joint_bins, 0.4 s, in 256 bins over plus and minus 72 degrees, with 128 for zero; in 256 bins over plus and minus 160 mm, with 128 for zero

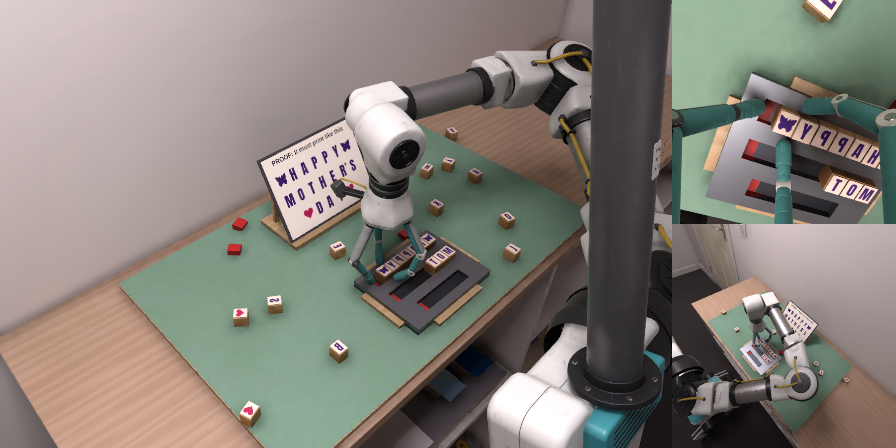R joints 131 41 -98 115 -74 93 -10, 477 -102 41, 5 -7 -100, -12 -99 6, 40, tips 0 -27 200, 23 13 200, -23 13 199. Torso joints 153. Base. Camera 17 447 780, 54 -52 -66, -69 -72 0

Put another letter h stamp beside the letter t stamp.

132 131 127 125 131 131 128 59 128 129 128 128 129 128 128 128 128 128 128 128 128
